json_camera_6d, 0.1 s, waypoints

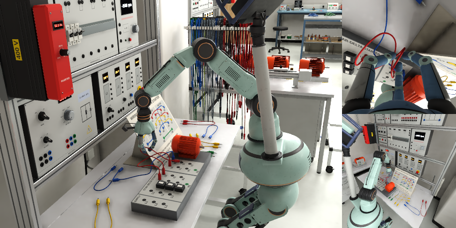R -120 166 1650, 3 93 36, 37 -35 86, 18, tips 0 -17 147, 14 8 147, -16 9 147. Base. Camera 881, -3 -93 -36
{"arm": {"position": [-0.120, 0.166, 1.650], "rotation": [-0.930, -0.104, 0.353, 0.367, -0.345, 0.864], "gripper": 0.018, "thumb": [0.000, -0.017, 0.147], "index": [0.014, 0.008, 0.147], "middle": [-0.016, 0.009, 0.147]}, "base": [0.000, 0.000, 0.000]}

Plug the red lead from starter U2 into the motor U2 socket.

{"arm": {"position": [-0.120, 0.165, 1.650], "rotation": [-0.930, -0.104, 0.353, 0.367, -0.345, 0.864], "gripper": 0.000, "thumb": [0.000, -0.007, 0.147], "index": [0.004, 0.003, 0.147], "middle": [-0.006, 0.004, 0.147]}, "base": [0.000, 0.000, 0.000]}
